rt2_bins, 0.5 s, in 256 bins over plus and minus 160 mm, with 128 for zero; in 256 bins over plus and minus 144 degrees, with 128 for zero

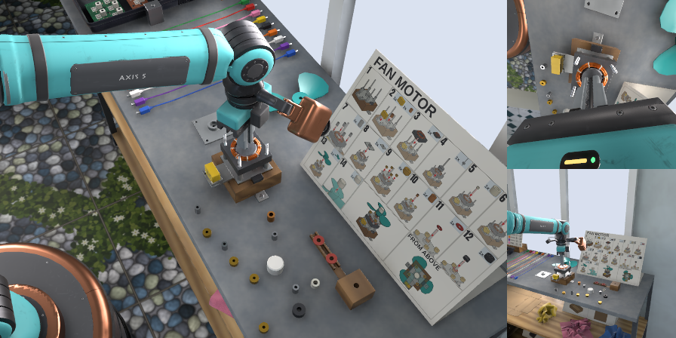R 675 121 121, 0 0 -100, 75 66 0, 8. Camera 542 -517 926, 13 57 -81, 97 -23 0

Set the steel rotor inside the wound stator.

0 128 128 125 128 128 128 202
